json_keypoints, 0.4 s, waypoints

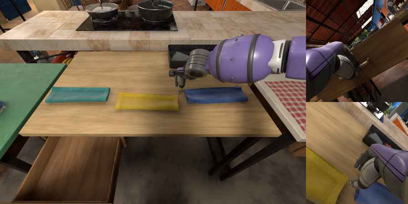R 637 -122 874, -1 0 -100, 100 4 0, 32, tips 15 23 125, 21 71 125, 4 70 125, -12 71 122. L 162 304 704, 73 0 -68, -68 0 -73, 0, tips 15 -45 123, 22 -54 125, 4 -51 125, -12 -55 122. Base. Head 0 49. Camera 168 1 1306, 66 0 -75, 0 -100 0
{"right": {"points": [637.3, -121.7, 993.7, 610.5, -122.7, 873.8, 662.8, -120.3, 873.6], "thumb": [15.0, 22.9, 124.5], "index": [21.0, 70.6, 125.2], "middle": [3.9, 70.1, 124.9], "ring": [-12.4, 71.0, 121.7]}, "left": {"points": [74.3, 303.2, 785.9, 155.0, 303.6, 696.5, 168.7, 303.6, 711.1], "thumb": [15.4, -45.3, 122.9], "index": [21.9, -54.1, 124.8], "middle": [3.6, -51.2, 124.6], "ring": [-12.3, -55.4, 122.0]}, "base": [0.0, 0.0, 0.000], "head": [0.001, 0.850]}

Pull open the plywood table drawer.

{"right": {"points": [636.2, -122.2, 994.4, 609.4, -123.1, 874.5, 662.1, -120.8, 874.3], "thumb": [15.0, 23.0, 124.0], "index": [21.4, 71.0, 125.3], "middle": [3.8, 70.1, 124.9], "ring": [-12.4, 71.0, 122.4]}, "left": {"points": [56.8, 301.3, 789.0, 137.3, 301.6, 699.5, 151.0, 301.6, 714.1], "thumb": [21.3, -80.4, 101.3], "index": [18.9, -32.0, 114.2], "middle": [4.7, -41.8, 119.3], "ring": [-11.4, -48.1, 118.7]}, "base": [0.1, 0.1, 0.000], "head": [0.002, 0.849]}
